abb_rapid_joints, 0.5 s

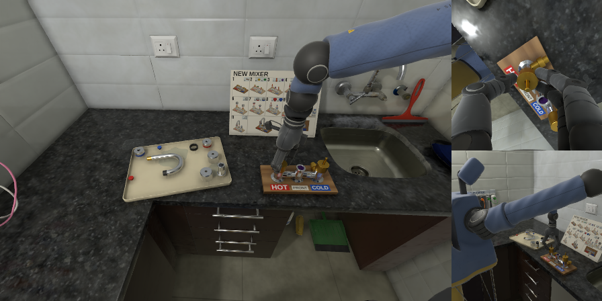R joints 125 47 -128 131 -66 10 -149, 582 -260 98, 0 1 -100, 74 -67 -1, 33, tips 0 -30 177, 15 25 178, -15 26 178. Torso joints 659. Base. Head -6 44. Camera 137 -15 619, 71 -7 -70, -10 -99 0
MoveAbsJ [124.9,46.6,-128.1,130.9,-66.2,10.2,-149.1], vmax, fine, tool0;
g_MoveTo 33.2;
Set_thumb [0.0,-29.9,176.5];
Set_index [15.2,25.3,178.0];
Set_middle [-15.2,26.3,178.2];
Set_torso [659.1];
Set_base [0.0,0.0,0.0];
Set_head [-5.9,43.9];

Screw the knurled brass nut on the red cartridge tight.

MoveAbsJ [123.2,47.2,-125.8,130.7,-68.0,9.8,-95.8], vmax, fine, tool0;
g_MoveTo 14.6;
Set_thumb [0.0,-15.6,172.2];
Set_index [15.2,15.8,175.7];
Set_middle [-15.2,13.9,174.9];
Set_head [-5.7,43.9];
